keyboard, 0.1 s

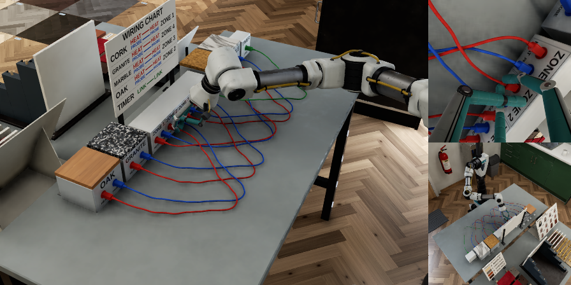R -98 892 1187, -44 88 20, -80 -48 37, 26, tips 0 38 172, 9 6 202, -8 6 201. Base. Camera 936, 0 62 78, 100 0 0

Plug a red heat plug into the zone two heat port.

> x17 index -1 -2 0 middle 0 -1 -1
